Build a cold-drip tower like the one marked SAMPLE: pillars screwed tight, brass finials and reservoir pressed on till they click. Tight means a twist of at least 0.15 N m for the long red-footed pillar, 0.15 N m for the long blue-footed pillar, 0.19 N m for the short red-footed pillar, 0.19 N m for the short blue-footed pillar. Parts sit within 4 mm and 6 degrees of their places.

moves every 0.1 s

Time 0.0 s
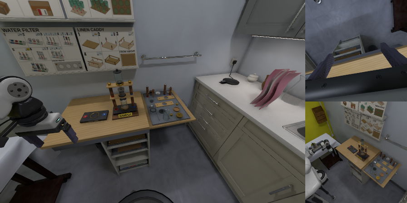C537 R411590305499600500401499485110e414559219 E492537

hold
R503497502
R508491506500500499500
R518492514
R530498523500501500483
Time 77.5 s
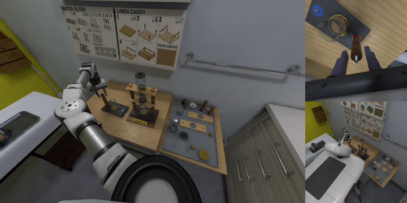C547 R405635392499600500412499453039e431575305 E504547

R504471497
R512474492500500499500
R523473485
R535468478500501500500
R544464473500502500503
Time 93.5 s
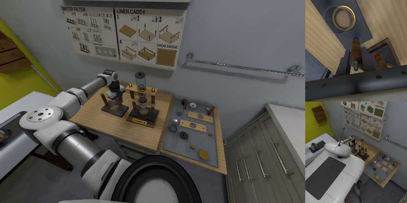C547 R439641378499600501568500573024e422568290 E504547

R500500500500511500515
R500500500500502500510
hold
hold
hold
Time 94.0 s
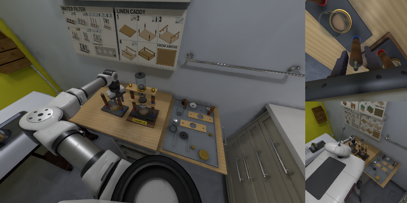C547 R439640378499600501575501566038e422568290 E504547

hold
R500500500500496500500
R500500500500478500500
R500500500500459500500
R500500500500450500500
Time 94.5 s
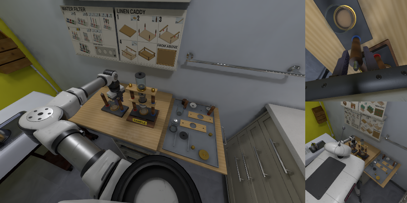C547 R439641378499600500551500586034e422567290 E504547

R500500500500448500500
R500500500500447500500e500499499
R500500500501447500500
R500500500501448500500
R500500500500452500496
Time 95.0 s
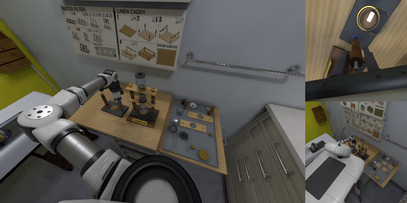C547 R439641378498600501456499590034e423565291 E504547

R500500500500470499500
R500500500500489500500
R500500500500498500496
hold
R500500500500500500496
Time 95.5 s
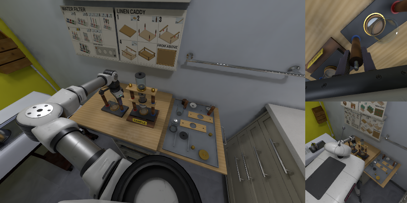C547 R440641378499600500433499574026e423564291 E504547

hold
R500500499500500500496
hold
R500500499500500500496
R500500499500504500500
R500502500500522500500
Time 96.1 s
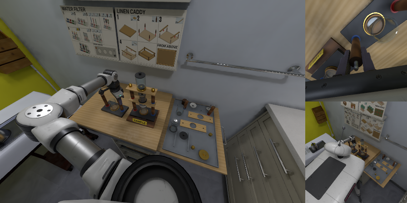C547 R440641378499600501438499579024e423564291 E504547

R500503500500542500500
R500503499500551500500
R500503500500553501500
R500503500500553501500
R500503500500553500500
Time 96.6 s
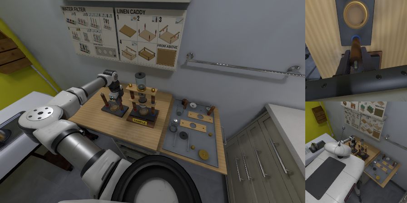C547 R440641378499600501518500598024e422567291 E504547

R500503500500553500500
R500503500500549501500
R500502500500531501500
R500500500500512500515
R500500500500503500510
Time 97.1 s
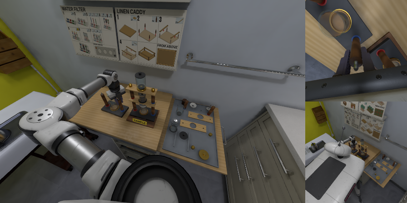C547 R439641378499600501575500566024e422568290 E504547

hold
hold
hold
hold
R500500500500496500500
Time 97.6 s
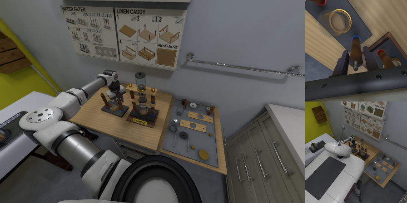C547 R439641378499600501575500566034e422568290 E504547

R500500500500478500500
R500500500500459500500
R500500500500449500500
R500500500500447500500
R500500500500448500500e500499499
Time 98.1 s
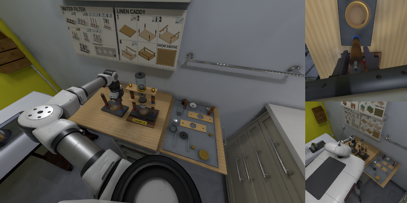C547 R439641378498600500504500600034e422566291 E504547

R500500500501448500500
R500500500501448500500
R500500500500451500496
R500500500500469499500
hold
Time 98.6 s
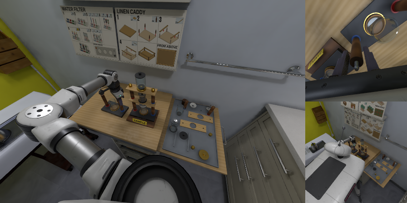C547 R439641378499600501433499575034e423564291 E504547

hold
hold
R500500500500500500496
hold
R500500500500500500496
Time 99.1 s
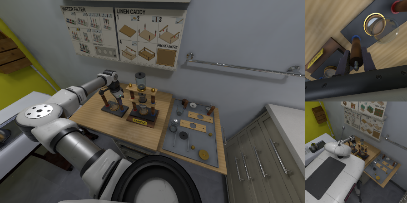C547 R439641378499600501433499575024e423564291 E504547

hold
R500500500500500500496
hold
R500500500500500500496
R500500500500504501500
R500502500500522501500
R500503500500541500500
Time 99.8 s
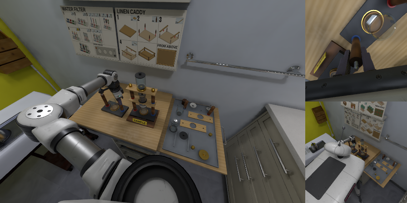C547 R439641378499600501452499588024e423565291 E504547

R500503500500551500500
R500503500500553501500
R500503500500553501500
R500503500500553501500
R500503500500553501500
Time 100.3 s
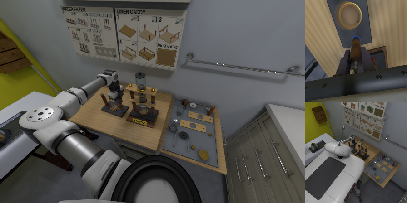C547 R439641378499600501546500589024e422567291 E504547

R500503500500549500500
R500503500500531500500
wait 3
R500502500
R500500500500500500515
R500500500500500500510
hold
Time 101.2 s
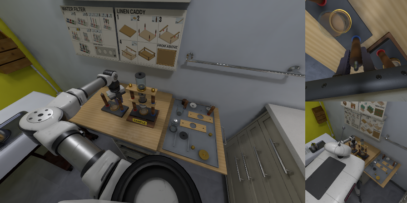C547 R439641378499600501575500566024e422568290 E504547

hold
hold
hold
R500500500500497500500
R500500500500478500500
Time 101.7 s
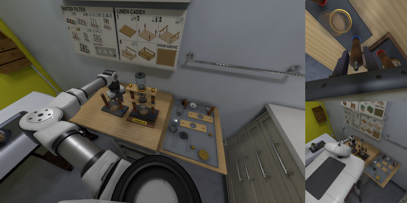C547 R439641378499600501574500567034e422568290 E504547

R500500500500458500500
R500500500500449500500
R500500500500448500500
R500500500500448500500e501497501
R500500500500448500500
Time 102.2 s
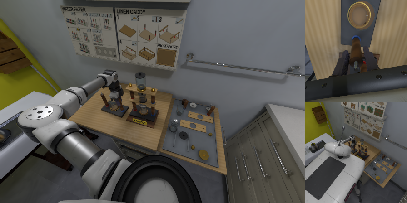C547 R439641378499600500494500600034e422566291 E504547

R500500500500447500500
R500500500501451500496
R500500500501470500500
R500500500500489500500
hold
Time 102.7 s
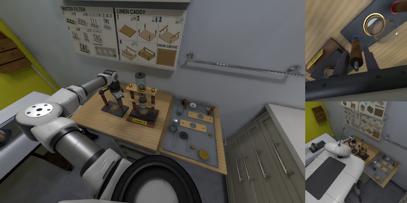C547 R439641378498600501433498574034e423564291 E504547

hold
R500500500500500500496
hold
R500500500500500500496
hold
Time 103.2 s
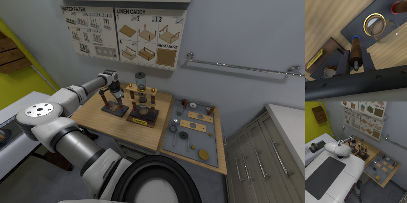C547 R439641378498600500433499574024e423564291 E504547

R500500500500500500496
hold
R500500500500500500496
R500500500500504500500
R500501500500522500500
R500503500500542500500
R500503500500551500500
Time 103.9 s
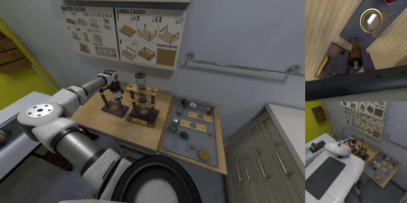C547 R439641378499600500451499587024e423565291 E504547

R500503500500552500500
R500503500500553500500
R500503500500553500500
R500503500500553500500
R500503500500549501500
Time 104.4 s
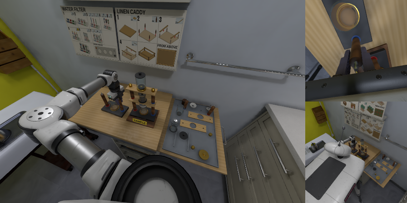C547 R439641378499600501546500589024e422567291 E504547

R500502500500531501500
R500500500500511500515
R500500500500502500510
hold
hold
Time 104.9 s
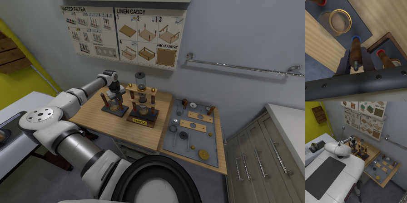C547 R439641378499600501575500566025e422568290 E504547

hold
hold
R500500500500496500500
R500500500500478500500e500502501
R500500500500459500500
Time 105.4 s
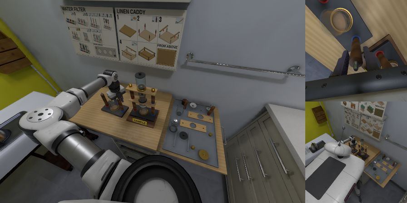C547 R439641378499600501565500576034e422568290 E504547

R500500500500449500500
R500500500500447500500
R500500500500448500500
R499500500500448500500
R500500500501448500500
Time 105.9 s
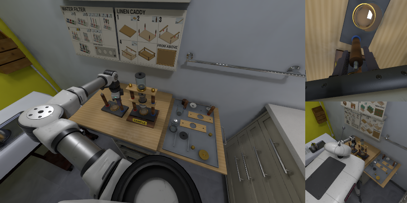C547 R439641378498600500474500597034e423566291 E504547

R500500500501451500496
R500500500500469500500
hold
R500500500500499500496
hold
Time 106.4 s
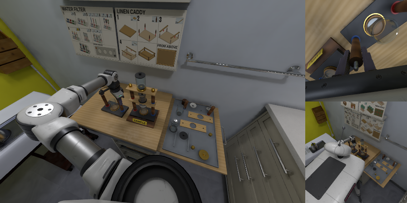C547 R439641378498600500433499574026e423564291 E504547

R500500500500500500496
hold
R500500500500500500496
hold
R500500500500500500496
R500500500500504500500
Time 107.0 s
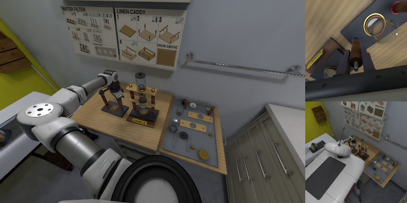C547 R439641378499600500434499575024e423564291 E504547

R500501500500522500500
R500503500500542500500
R500503500500551500500
R500503500500552500500
R500503500500552500500
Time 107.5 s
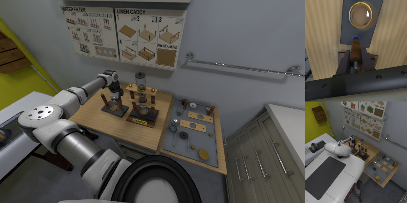C547 R439641378499600501508499600024e422566291 E504547

R500503500500553500500
R500503500500553500500
R500503500499549501500
R500502500500531501500
R500500500500511500514
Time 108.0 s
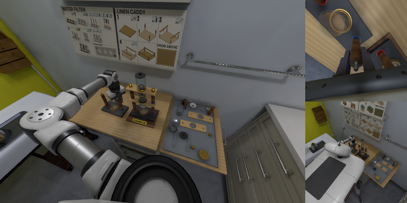C547 R439641378499600501575501566024e422568290 E504547

R500500500500502500510
hold
hold
R500500500500496500500
R500500500500478500500e500501500
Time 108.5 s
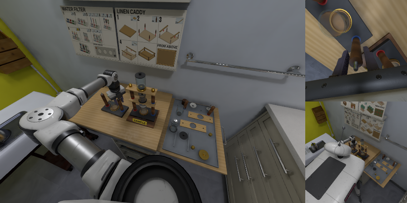C547 R439641378499600501574501568034e422568290 E504547

R500500500500458500500
R500500500500449500500
R500500500500448500500
R500500500500448500500
R500500500501448500500
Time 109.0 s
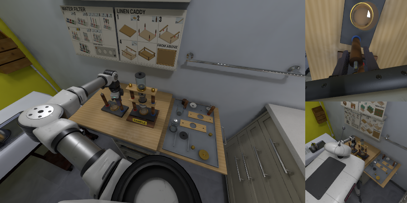C547 R439641378498600500484500599034e423566291 E504547

R500500500501448500500
R500500500500451499496e500498499
R500500500500469500500
R500500500500489500500
R500500500500499500496
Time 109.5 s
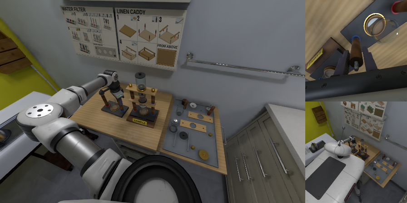C547 R439641378499600501433499574026e423564291 E504547

hold
R500500500500500500496
hold
R500500500500500500496
hold
R500500500500500500496
R500500500500504500500
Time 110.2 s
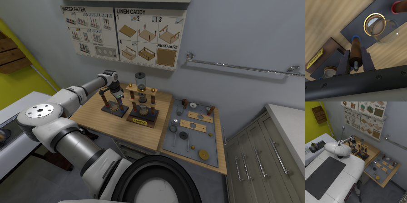C547 R439641378499600500434499575024e423564291 E504547

R500501500500522500500
R500503500500542500500
R500503500500551500500
R500503500500552500500
R500503500500552501500
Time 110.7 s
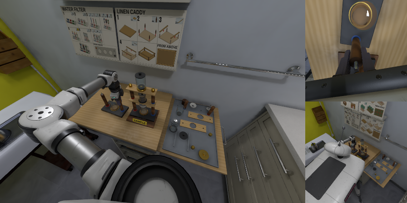C547 R439641378499600501508500600024e422567291 E504547

R500503500500552501500
R500503500500553500500
R500503500500549500500
R500503500500531500500
hold
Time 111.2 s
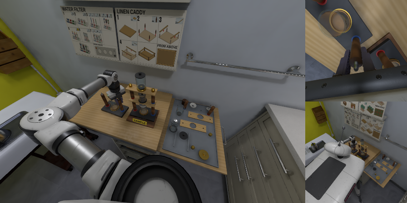C547 R439641378499600501575500566024e422568290 E504547

hold
hold
R500501500
R500500500500500500514
R500500500500500500510
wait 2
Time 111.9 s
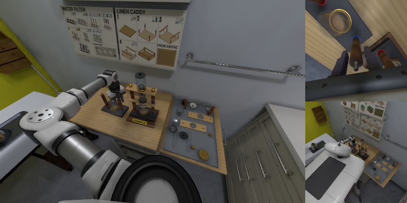C547 R439641378499600501575500566038e422568290 E504547

R500500500500496500500
R500500500500478500500
R500500500500459500500
R500500500500450500500
R500500500500448500500e501497501
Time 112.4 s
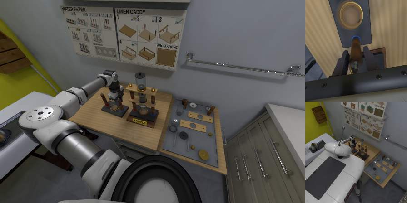C547 R439641378499600501523500597034e422567290 E504547

R500500500500447500500
R500500500500447500500
R500500500500448500500
R500500500500451500496
R500500500500469500500
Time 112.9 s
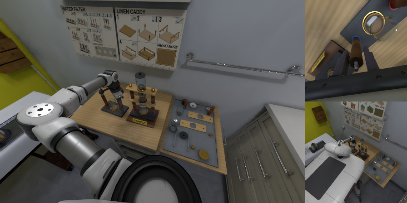C547 R439641378498600500436499577034e423564291 E504547

hold
R500500500
R500500500500500500496
hold
R500500500500500500496
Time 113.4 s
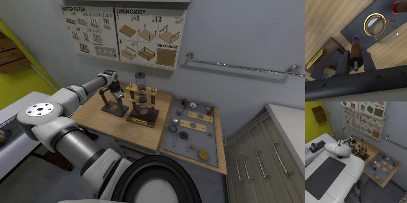C547 R439641378499600500433499574024e423564291 E504547

hold
R500500500500500500496
hold
R500500500500504500496
R500501500500522500500
R500503500500542500500
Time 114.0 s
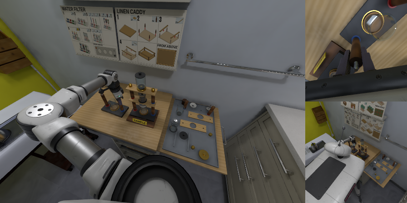C547 R439641378499600500451499587024e423564291 E504547

R500503500500551500500
R500503500500552500500
R500503500500552500500
R500503500500553500500
R500503500500553500500
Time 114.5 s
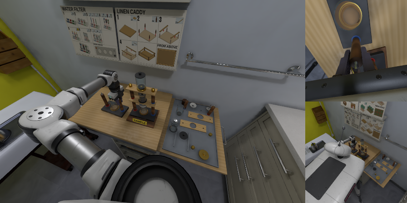C547 R439641378499600501545500589024e422567291 E504547

R500503500500549500500
R500501500500531500500
R500500500500512500515
R500500500500502501510
hold
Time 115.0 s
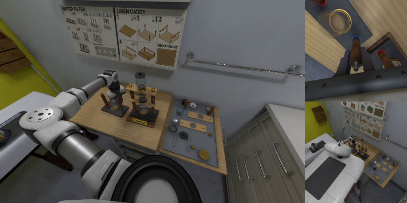C547 R439641378499600501575501566025e422568290 E504547

R500500500500500500500
hold
hold
R500500500500496500500e500502501
R500500500500478500500e500502501
R500500500500459500500
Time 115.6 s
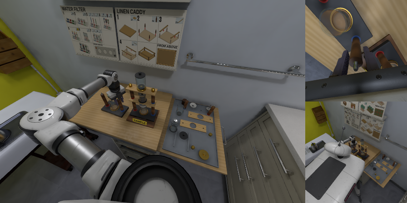C547 R439641378499600501565500576034e422568290 E504547

R500500500500449500500
R500500500500448500500
R500500500500448500500
R500500500501447500500
R500500500501447500500
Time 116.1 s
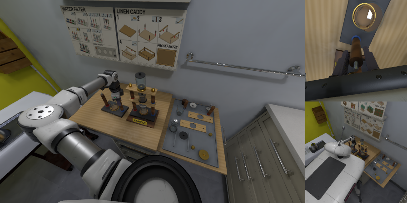C547 R439641378499600501474499596034e423565291 E504547

R500500500500451500496
R500500500500470500500
R500500500500490500500
hold
R500500500500500500496
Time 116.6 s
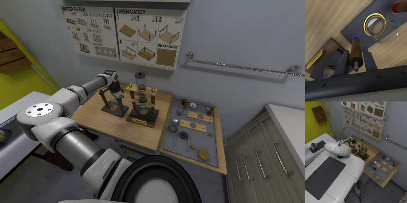C547 R439641378498600500433499574030e423564291 E504547

hold
R500500500500500500496
hold
R500500500500500500496
hold
R500500500500504500496
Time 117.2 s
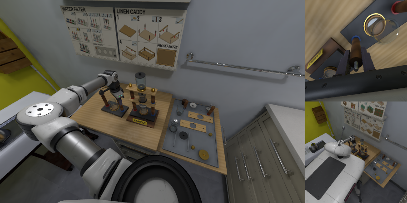C547 R439641378498600500433499574024e423564291 E504547

R500501500500522500500
R500502500500541500500
R500503500500550500500
R500503500500553500500
R500503500500553500500e498509499
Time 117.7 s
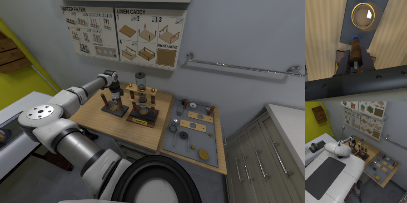C547 R439641378499600501498499600024e422566291 E504547

R500503500500553500500
R500503500500553500500
R500503500500549500500
R500501500500531500500
R500500500500511501515
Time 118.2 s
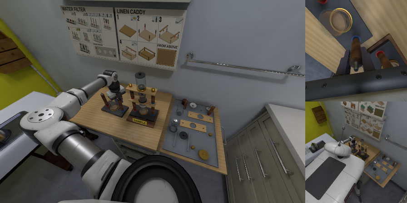C547 R439641378499600501574500568024e422568290 E504547

R500500500500502501510
hold
R500500500500500500500
hold
hold
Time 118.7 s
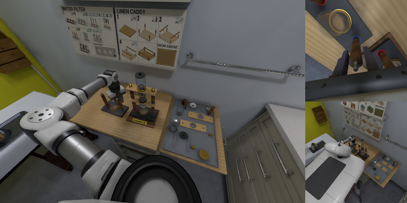C547 R439641378499600501575501566034e422568290 E504547

R500500500500496500500
R500500500500478500500
R500500500500459500500
R500500500500450500500
R500500500500448500500
